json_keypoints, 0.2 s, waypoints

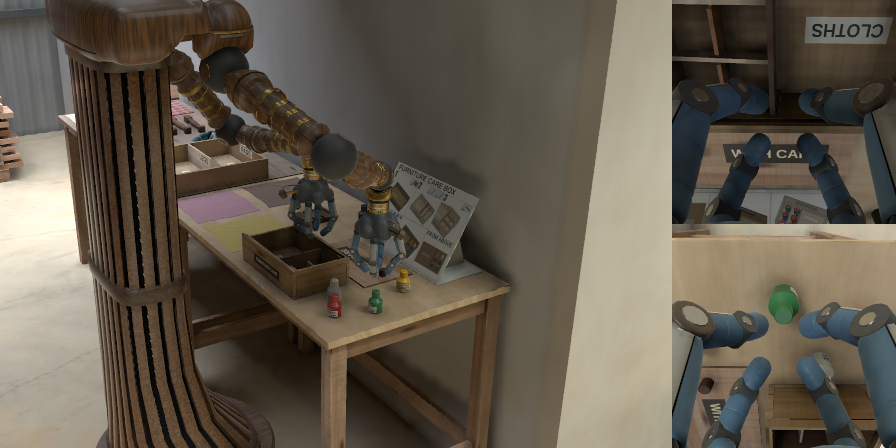R 449 -438 994, 0 0 -100, -71 71 0, 44, tips 0 -32 178, 31 0 178, 0 31 178, -31 0 178. L 443 -96 990, 0 0 -100, -70 71 0, 44, tips 0 32 179, 31 0 178, 0 -32 179, -32 0 178. Base. Camera -843 -2199 2045, 50 77 -39, 84 -54 1
{"right": {"points": [449.2, -437.5, 1114.0, 471.7, -460.2, 994.0, 426.7, -415.0, 993.9], "thumb": [0.0, -32.1, 178.2], "index": [31.3, 0.0, 178.2], "middle": [0.0, 31.3, 178.2], "ring": [-31.3, 0.0, 178.2]}, "left": {"points": [443.0, -95.7, 1109.8, 420.2, -73.2, 989.8, 465.5, -118.9, 989.8], "thumb": [0.0, 31.8, 178.9], "index": [31.5, 0.1, 178.5], "middle": [-0.2, -32.1, 178.5], "ring": [-31.5, -0.1, 178.4]}, "base": [0.0, 0.0, 0.000]}

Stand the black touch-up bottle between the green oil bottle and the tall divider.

{"right": {"points": [449.2, -437.7, 1104.0, 468.5, -457.3, 983.9, 429.9, -417.9, 984.0], "thumb": [0.0, -28.2, 176.4], "index": [24.9, 0.0, 175.4], "middle": [0.0, 24.9, 175.4], "ring": [-24.8, 0.0, 175.4]}, "left": {"points": [487.1, -65.1, 1109.8, 464.2, -41.9, 989.9, 509.4, -87.9, 989.7], "thumb": [0.0, 31.6, 178.9], "index": [31.7, 0.1, 178.4], "middle": [-0.2, -31.9, 178.5], "ring": [-31.7, -0.1, 178.4]}, "base": [-0.2, -0.4, 0.000]}
